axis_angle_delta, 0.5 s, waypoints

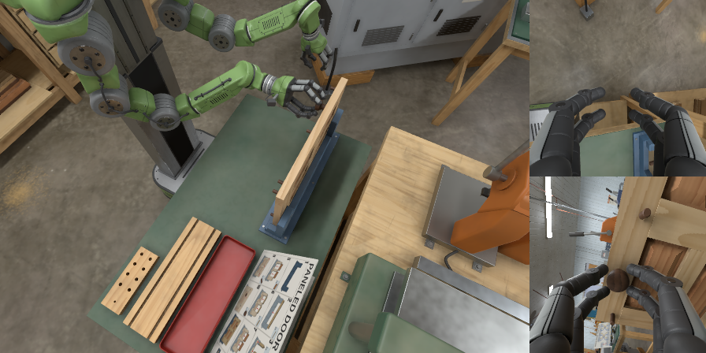R 600 78 303, 100 0 0, 0 -26 -97, 24, tips 19 -20 147, 18 20 146, -18 20 147, -18 -20 147. L 496 391 169, 26 25 -93, 97 -7 25, 35, tips 19 25 146, 18 -26 147, -18 -26 147, -18 25 147. Base. Camera 712 -497 972, -19 38 -91, 88 47 1

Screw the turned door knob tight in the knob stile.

right position: 0.1 0.0 -0.1; rotation: -1.00 0.00 0.00 62.2; gripper: 2.4; thumb: 0.0 0.0 0.0; index: 0.0 0.0 0.0; middle: 0.0 0.0 0.0; ring: 0.0 0.0 0.0
left position: 0.0 0.0 0.0; gripper: 3.5; thumb: 0.0 0.0 0.0; index: 0.0 0.0 0.0; middle: 0.0 0.0 0.0; ring: 0.0 -0.1 0.0
base: 0.0 0.0 0.0
